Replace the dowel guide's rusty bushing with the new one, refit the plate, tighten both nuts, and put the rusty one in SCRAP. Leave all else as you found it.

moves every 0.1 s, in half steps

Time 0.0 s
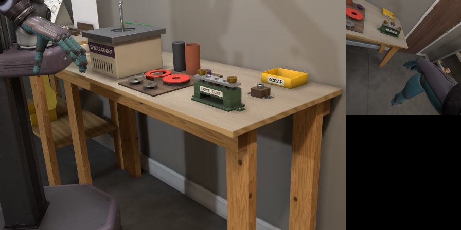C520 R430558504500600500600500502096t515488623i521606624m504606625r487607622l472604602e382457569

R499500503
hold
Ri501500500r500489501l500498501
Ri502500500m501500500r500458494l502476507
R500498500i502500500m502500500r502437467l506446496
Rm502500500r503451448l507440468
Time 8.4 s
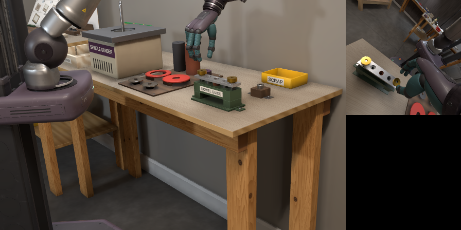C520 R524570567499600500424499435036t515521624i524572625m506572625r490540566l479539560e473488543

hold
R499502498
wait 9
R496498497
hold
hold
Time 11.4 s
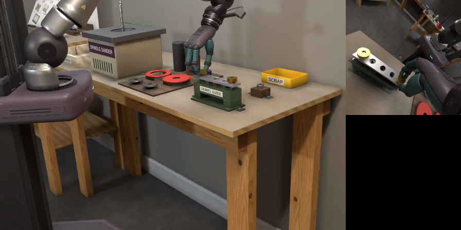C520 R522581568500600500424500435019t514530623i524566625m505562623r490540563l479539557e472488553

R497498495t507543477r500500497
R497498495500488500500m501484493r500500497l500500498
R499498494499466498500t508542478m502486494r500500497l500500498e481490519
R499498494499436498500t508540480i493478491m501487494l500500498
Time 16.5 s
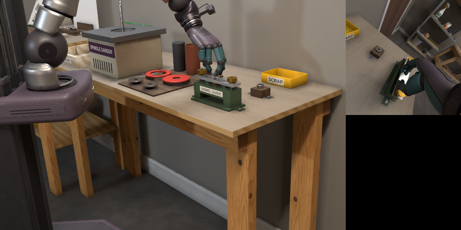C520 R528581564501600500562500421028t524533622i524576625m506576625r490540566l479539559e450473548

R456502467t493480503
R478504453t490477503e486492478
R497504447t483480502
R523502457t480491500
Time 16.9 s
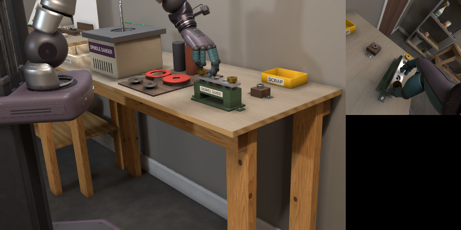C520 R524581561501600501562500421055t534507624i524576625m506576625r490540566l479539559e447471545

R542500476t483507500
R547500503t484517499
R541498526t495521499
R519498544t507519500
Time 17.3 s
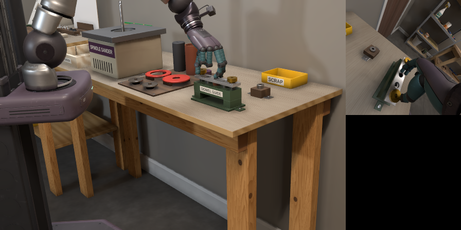C520 R528581558500600500562500422057t498505622i524576625m506576625r490540566l479539559e451473545

R492498549t514514502
R468500539t516505503
R453500522t516495504
R451502496t515484505
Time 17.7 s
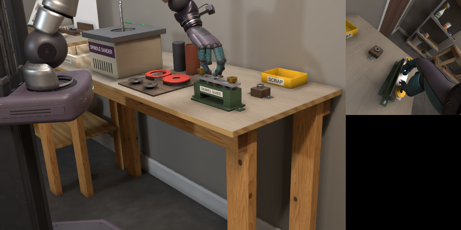C520 R528580563500600499562500421021t511540619i524576625m506576625r490540566l479539559e450472547

R459502478t511475505
R480504465t506469506
R501504463t499464505
R524506476t494463504
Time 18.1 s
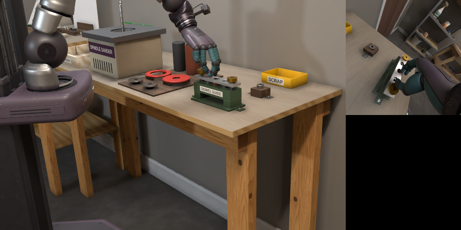C520 R525580558501600500561500421029t528532621i524576625m506576625r490540566l479539559e446471545

R537506494t493464502
R535506520t491469501
R526506541t492474499
R504506555t494478498
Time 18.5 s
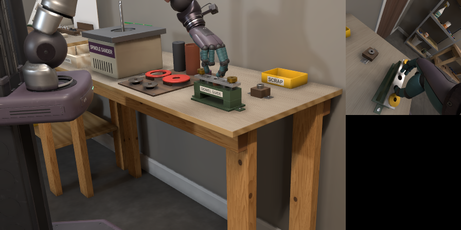C520 R531580557500600500561500421046t516515625i524576625m506576625r490540566l479539559e450473545

R479506560t496479498
R447506555
R428506540
R446500521t498505500
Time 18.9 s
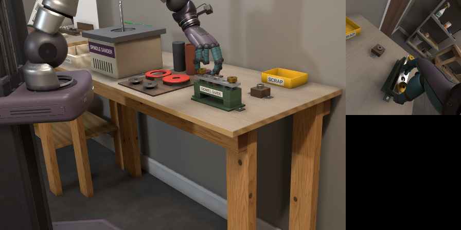C520 R525580566500600500562500421065t513496623i524576625m506576625r490540566l479539559e449472548

R469500509t502518501
Rt503519501
hold
Rt501506500
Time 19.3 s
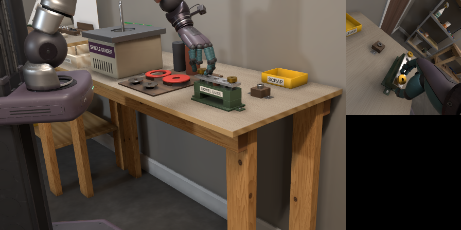C520 R522581567500600500562500421048t515513624i524576625m506576625r490540566l479539559e447472548

hold
hold
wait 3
R500498470
R504498444
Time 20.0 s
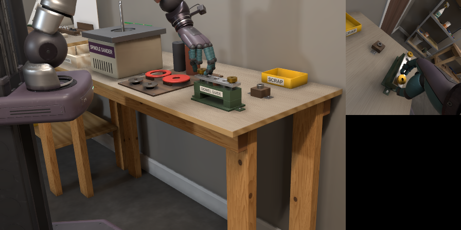C520 R522581567500600500562500421044t515517624i524576625m506576625r490540566l479539559e447472548

R514498432
R523498441
R538498460e519506485
R548498484t503509500
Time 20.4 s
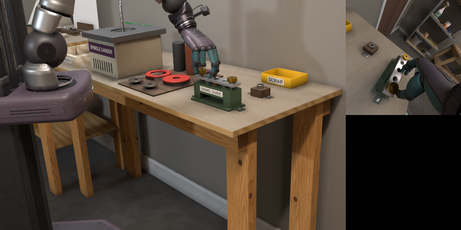C520 R525581557500600500562500422050t510511624i524576625m506576625r490540566l479539559e447471545

R547498512t506509500
R535498536t508507500
R511498548t509502500
R487500549t507497501
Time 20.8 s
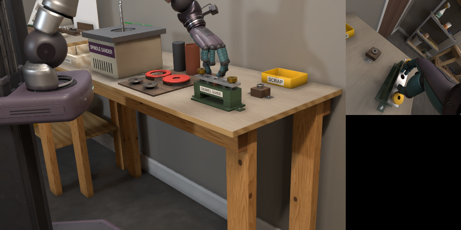C520 R531580560500600500562500421036t515525623i524576625m506576625r490540566l479539559e451473546

R464500535t504494501
R451500514t501491502
R451500487t497489502
R459500465t492489501
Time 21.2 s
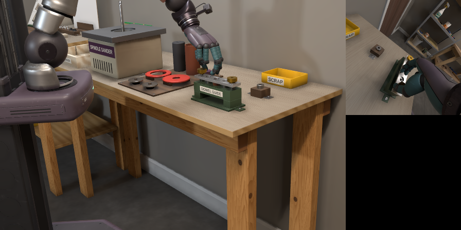C520 R526580564500600500562500421042t527519625i524576625m506576625r490540566l479539559e449472547

R483500450t490493500
R508500446t489502499
R533500465t494508499
R547500487t498510500
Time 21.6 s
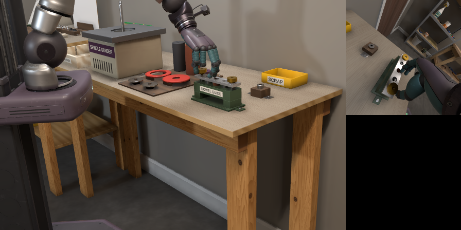C520 R525580557500600500562500421050t511511624i524576625m506576625r490540566l479539559e447471545

R544498515t502508500
R533498537
R509498547t506501500
R483500549t505497501
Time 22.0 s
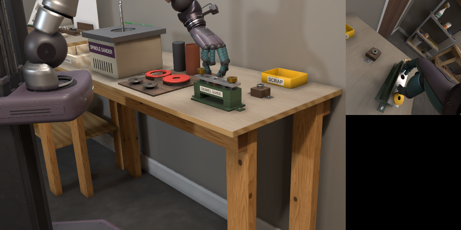C520 R531580559500600500562500421039t512523623i524576625m506576625r490540566l479539559e451473546

R453500545t503494501
R433502537t499500501i500494500m500495500
R441500521t495501501i500488500m500489500
Rt495499500i500489500m500489500
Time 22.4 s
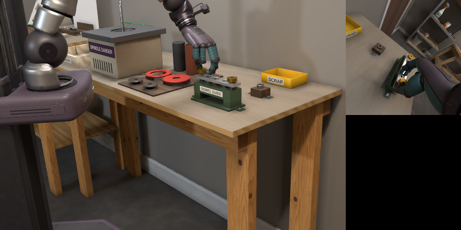C520 R523580567500600500562500421034t517522625i524571625m506571625r490540566l479539559e448472548

R488496502t498505499i499501500m500501500
Rt501519495i499495498m500495497r500500498l500500498
Rt502530491i498490496m500490495r500500497
R497498499t500501500i500499500m500499500r500500501l500500501
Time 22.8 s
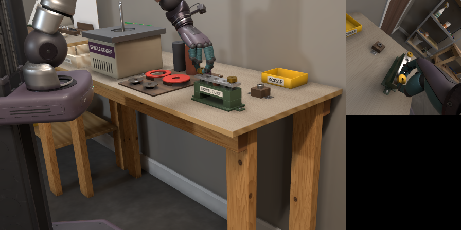C520 R522580568500600500562500421023t516529623i523566625m506567624r490540564l479539558e447471548

Rt501509498i499494499m500495499r500501500l500501500
R498498496t502520493i499489497m499490497r500501498l500501498
R498494496t502525491i499487496m499488496r500500497l501500497
R498492496t502526491i499487497m500488496r500500497l501501498
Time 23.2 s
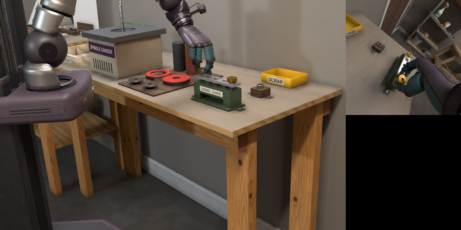C520 R522580567500600500562500421022t516528624i523565625m506566624r490541563l479540557e447471548

R498492496i498487496r500500497l501501498
Rm500488495l500500498
R497496499r500500497l500500498
hold
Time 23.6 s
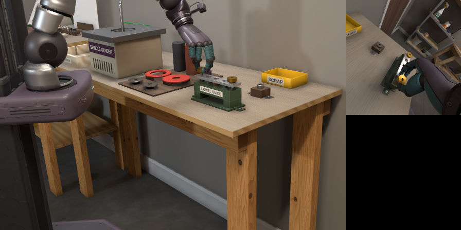C520 R522579567500600500562500421022t516528624i524565625m506566625r490541559l479540554e446471548

Rr500501497l500501498
hold
hold
R499496498r499501499l500501499
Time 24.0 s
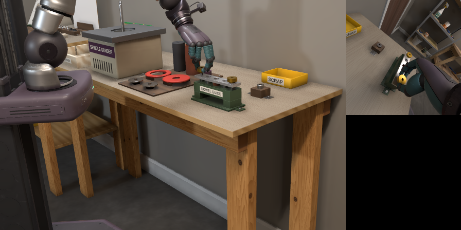C520 R522579567500600500562500421022t516528624i523565625m506566624r490541557l479541552e446471548

R499492498
R499486498
R499478503
R503468510
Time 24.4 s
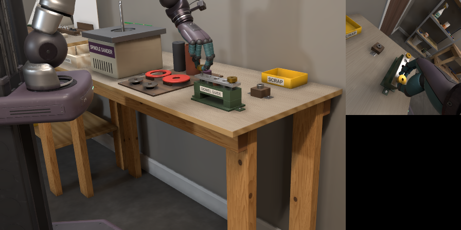C520 R522577568500600500562500421022t515528624i523565625m506566624r490542556l478542551e446471547

R514468531
R529476559e531516516
R540492585
R548504601
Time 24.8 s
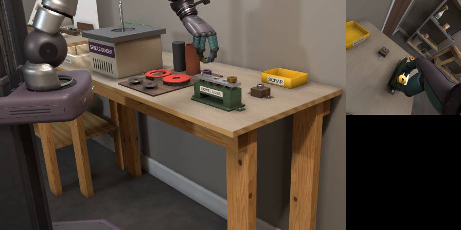C520 R527574578500600500562500421022t515528624i523565625m506566624r490542556l478542551e449473550

R545526596
R535554576
R523578549
R511594526
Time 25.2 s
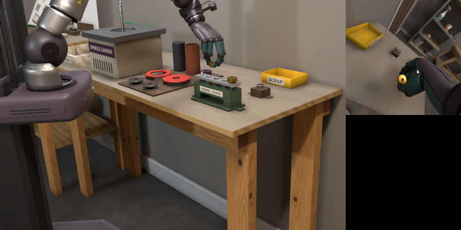C520 R532581589500600499562500421022t515528624i523565625m506566624r490542556l478542551e459480558

R505596509
R498590501
R499572498
R496554497
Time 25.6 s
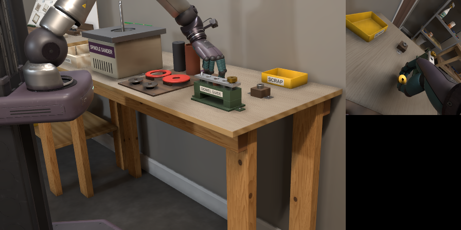C520 R533597590500600500562500421022t515528624i523565625m506566624r490542556l478542551e465487564

R497536499
R497520499
R499510498t504526491r500501499
hold
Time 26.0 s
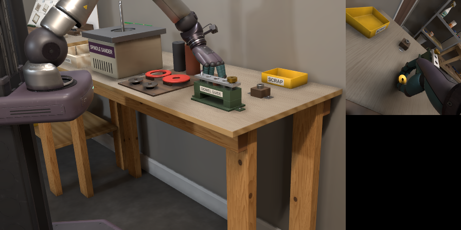C520 R533601590500600500562500421022t516528624i523565625m506566624r490543556l478542551e467489565

hold
hold
Rt501513496i499494498m500494498
Rt499500500i500499500m500500501
Rt500498500i500502500m500502500
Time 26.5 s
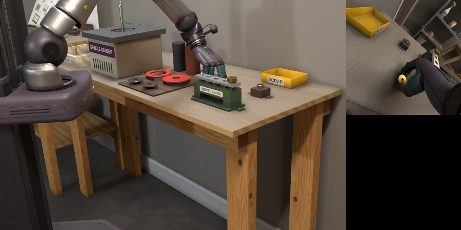C520 R533601590500600500562500421024t516527624i524565625m506566625r490543556l478542551e467489565

Rt500497500i500504500m500504500
Rt500497500i500504500m500504500
hold
Rt500498500m500501500r500499502l500500502
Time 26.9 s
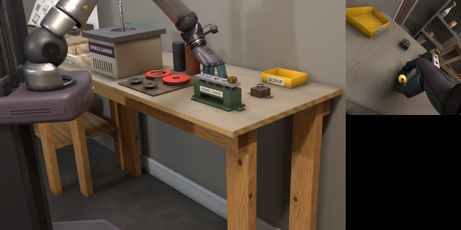C520 R533601590500600500562500421032t516523624i524570625m506570625r490543556l478542551e467489565

Rt499499500i500501500r500498506l501498505
Ri500501500m500501500r500499504l500499503
Rr500499507l501498505
R499496498i500501500
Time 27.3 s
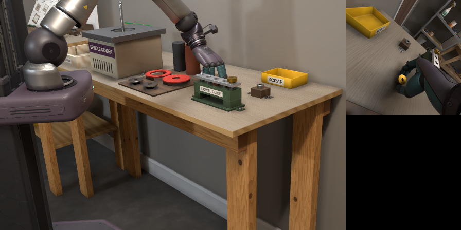C520 R533601590500600500562500421033t515523624i524571625m506571625r490541563l478540557e467489565

R499492498r500499504e503498492
R497482499500508500500r500500502l500500502
R497470499500520500500l500500501
R497452499500536500500
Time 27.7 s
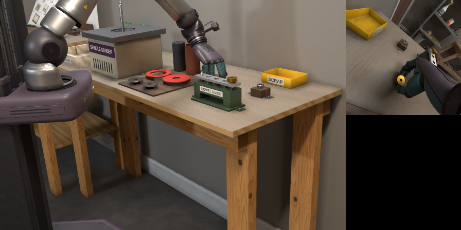C520 R533598590500600500557500418034t515523624i524571625m506571625r490540566l478539559e467489564

R497434499500554500500
R498412496500566500500
R499390494500574500500
R501384477500576500500t500499500i500501500m500501500
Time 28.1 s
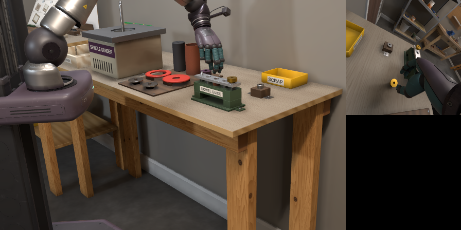C520 R533583590501600500524500403034t515523624i524571625m506571625r490540566l478539559e466488565

R507396449501576502500e510498479
R512424415501576502500
R518456387501576502500
R520478370500576500500
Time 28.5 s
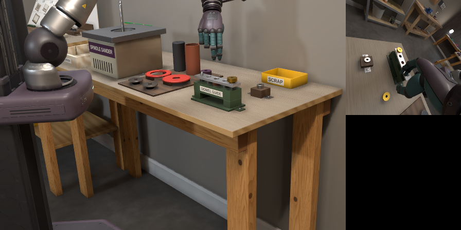C520 R536572577500600500481500402035t515522624i524572625m506572625r490540566l478539559e468488561

R523492362500576500500
R525496361500576500500
R523498362500576500500
R521500372500576500500e545530443
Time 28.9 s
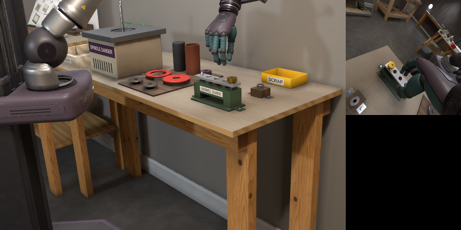C520 R539571557500600500446500416035t515522624i524572625m506572625r490540566l478539559e473490554

R516506388500576500500
R513518417500572500500
R507534449500560500500
R502544474500544500500
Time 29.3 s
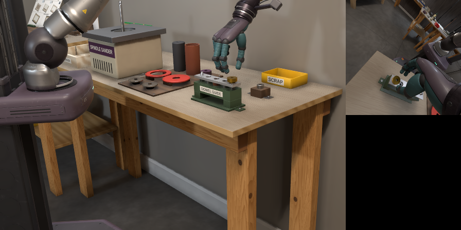C520 R542575542500600500416500446035t515522624i524572625m506572625r490540566l478539559e480496546

R499546489
R498538496t500510500i500489500m500489500
R499526498500504500500t501511498i499496499m500496499r500500499
Rt500503500i500497500m500497500r500500501
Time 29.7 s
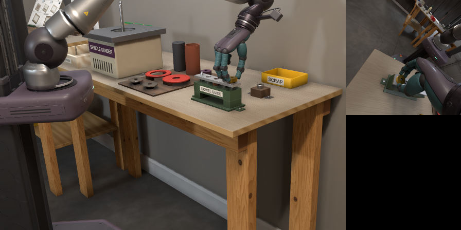C520 R542580541500600500412500453025t515527624i523567625m506567625r490540566l478539559e483499545

Rt501508498i499496499m500496499r500500499
R496502497t502525492i499485497m499487496r500500498l500500498
Rt505541481i497478492m499479491r500500497l501500497
Rt506544477i497477491m499479490r500500497
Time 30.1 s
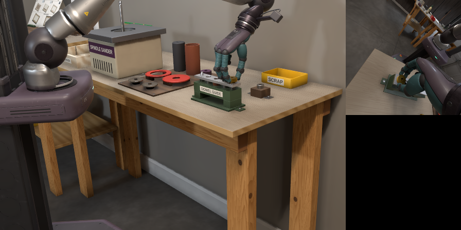C520 R542581541500600500412500453021t515529624i524564625m506564624r490540563l479539557e483500545

Rt506545476i497477491m499479490r500500497l501501497
Rr500500497
Rt505544477r500500497l500500498
R498500496500496500500t505540480i494480492m500482491r500500497l500500498
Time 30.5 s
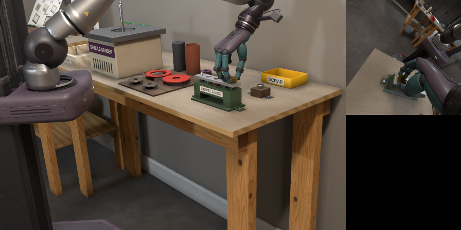C520 R542581542500600500412500453019t515529624i527563625m505563624r490540560l479540555e483500545

R498500496500478500500t504537483i494482493m500484493l500500498
R498500496500452500500t504534485i495483494m500485494r500501498l500501498
R496500497500420500500t503533486i497484494m500486494r500501498l500501498
R496500497500394500500t503532487e452446511
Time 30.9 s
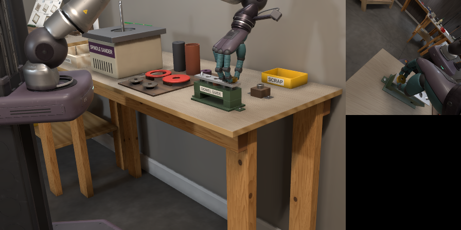C520 R542581541500600500428500430021t515529624i524565625m506564625r490541557l478541552e481497547

R498500496500378500500t503531487m500487494r500501499l500501499
R499500498500370500500i498485495
R499500498499368498500r499501499
R499500498499370498500t504534485i497483494m499486494r499501499e424432476
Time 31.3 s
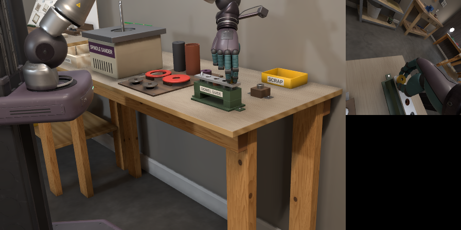C520 R542581541500600501492501400021t515528624i524564625m506564624r490542556l478542551e470486547

R497500499499384498500t504536484i497482494m499484493
R497500499498404501500t503528489i498487495m500488495
R497500499498436501500t501510498i500495499m501496499
Rt500499500i500501500m501501500
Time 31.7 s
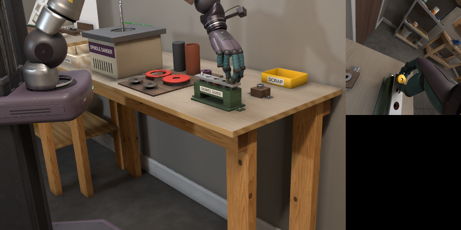C520 R542581541500600500541500409022t515528624i525565625m505564625r490542556l478542551e460478543

Rt500497500i500503500m501503500
Rt500495500i500505500m500505500
Rt500489500i499512500m500513500r500499504l501498503
Ri499509500m500512500r500499503l500499503
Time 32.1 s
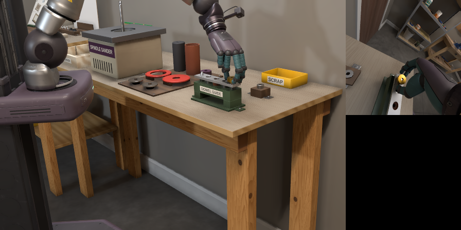C520 R542581541499600500544500410034t515522624i524571625m506571625r490542557l478541552e460477543

Rt500495500m500506500r500498507l500498505
Rr500499505
Rt500501500r500500503
Rr500500502l501500502
Rr500500502
Rr500500502l501500502
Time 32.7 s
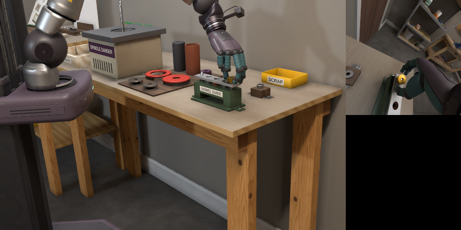C520 R542581541500600500544500410045t515517624i524577625m506577625r490540564l478539557e459477543

Rr500500502
Rl500500501
Rl500500501
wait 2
R495500469502500499500
R493500443
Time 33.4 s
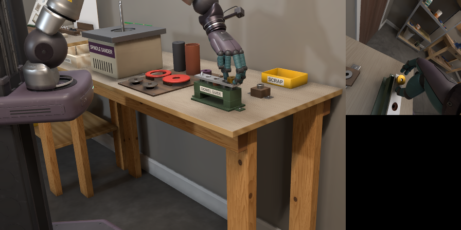C520 R542581539500600500544500410045t515517624i524577625m506577625r490540566l478539560e459477542

R499500428
R510500436
R530500453t501506500
R545498474t503509500
